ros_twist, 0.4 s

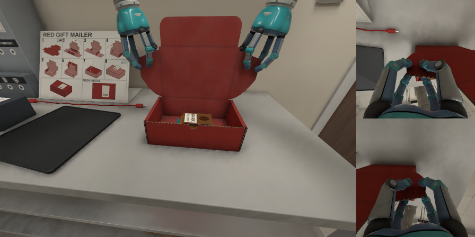R 588 -156 981, 0 19 -98, -73 -67 -13, 23, tips 0 -19 123, 17 0 124, 0 17 124, -20 0 123. L 584 149 981, 0 -19 -98, 74 -66 13, 26, tips 0 19 123, 19 0 124, 0 -20 123, -20 0 123. Base. Head 6 32. Camera 167 9 1054, 85 8 -52, 10 -100 0

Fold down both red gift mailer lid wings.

right_twist: {linear: {x: -0.003, y: 0.000, z: 0.000}, angular: {x: 0.04, y: -0.01, z: 0.00}}
right_gripper: {position: 0.006}
right_thumb: {thumb_x: 0.000, thumb_y: 0.015, thumb_z: 0.000}
right_index: {index_x: -0.018, index_y: 0.000, index_z: -0.002}
right_middle: {middle_x: 0.000, middle_y: -0.018, middle_z: -0.002}
right_ring: {ring_x: 0.016, ring_y: 0.000, ring_z: 0.000}
left_twist: {linear: {x: -0.002, y: -0.001, z: 0.001}, angular: {x: -0.04, y: 0.00, z: 0.02}}
left_gripper: {position: 0.010}
left_thumb: {thumb_x: 0.000, thumb_y: -0.015, thumb_z: 0.000}
left_index: {index_x: 0.006, index_y: 0.000, index_z: 0.000}
left_middle: {middle_x: 0.000, middle_y: 0.016, middle_z: 0.000}
left_ring: {ring_x: 0.015, ring_y: 0.000, ring_z: 0.000}
cmd_vel: {linear: {x: 0.000, y: 0.000}, angular: {z: 0.000}}
head: {pan: 0.00, tilt: 0.00}
